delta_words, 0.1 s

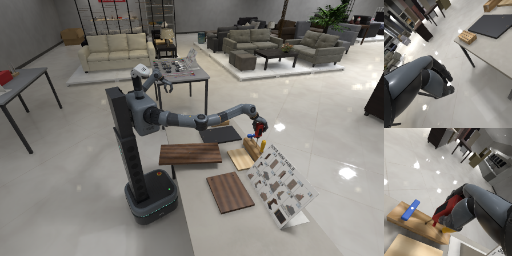R 490 839 1223, 4 100 -1, 99 -4 17, 35, tips 21 23 123, 26 74 124, 6 75 125, -14 68 121. L -249 799 1863, 0 100 -1, -99 -1 -13, 11, tips 17 -33 124, 25 -60 125, 6 -61 125, -14 -60 121. Base. Camera 1799, -1 56 83, 100 1 0

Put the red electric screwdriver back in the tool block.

R left 1 up 2 tipaway 0 close 15t504545479i497471490m500481493r500500500 L right 0 open 1t500500500i500500500m500500500r500500500 B500500500
